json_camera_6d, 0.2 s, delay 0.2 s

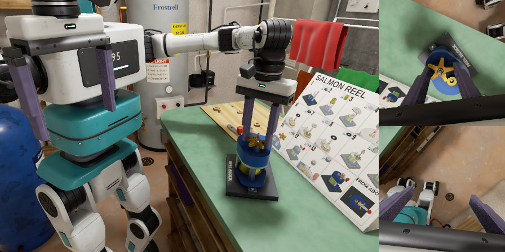R -196 -17 437, -1 89 45, -53 38 -76, 128. L 176 35 643, -2 89 45, -78 -29 55, 51. Base. Camera 476, 1 -89 -45
{"right": {"position": [-0.196, -0.017, 0.437], "rotation": [0.851, 0.249, -0.463, -0.525, 0.380, -0.762], "gripper": 0.128}, "left": {"position": [0.176, 0.035, 0.643], "rotation": [-0.621, 0.337, -0.707, -0.783, -0.293, 0.548], "gripper": 0.051}, "base": [0.000, 0.000, 0.000]}

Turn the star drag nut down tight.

{"right": {"position": [-0.197, -0.017, 0.437], "rotation": [0.851, 0.248, -0.463, -0.525, 0.379, -0.762], "gripper": 0.128}, "left": {"position": [0.178, 0.034, 0.645], "rotation": [-0.999, -0.004, -0.041, -0.035, -0.453, 0.891], "gripper": 0.036}, "base": [0.000, 0.000, 0.000]}
